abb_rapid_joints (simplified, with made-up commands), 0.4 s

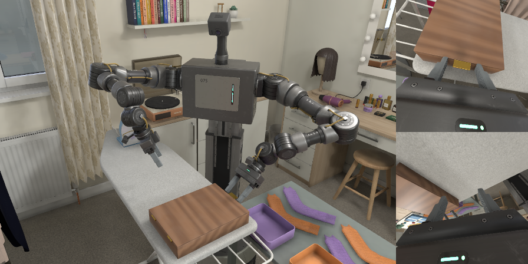R joints 105 33 -106 102 -62 28 -131, 501 -152 1039, -17 37 -91, -91 -41 0, 72. L joints 75 53 -104 126 -19 -37 91, 515 168 939, 58 -49 -65, -65 -76 0, 65. Torso joints 770. Base. Camera 1491 307 1680, -86 -25 -43, -28 96 0
T_ROB_R: MoveAbsJ [105.2,33.4,-105.6,102.0,-62.1,27.6,-130.5], v10, fine, tool0;
T_ROB_R: g_MoveTo 72.4;
T_ROB_L: MoveAbsJ [75.5,53.4,-103.7,126.2,-18.7,-36.8,91.5], v10, fine, tool0;
T_ROB_L: g_MoveTo 64.9;
Set_torso [769.6];
Set_base [0.0,0.0,0.0];

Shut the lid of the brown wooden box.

T_ROB_R: MoveAbsJ [105.3,33.5,-105.6,102.3,-62.1,27.5,-130.3], v10, fine, tool0;
T_ROB_L: MoveAbsJ [79.8,57.9,-103.1,132.5,-24.0,-36.7,96.4], v100, fine, tool0;
Set_base [0.1,0.0,0.0];
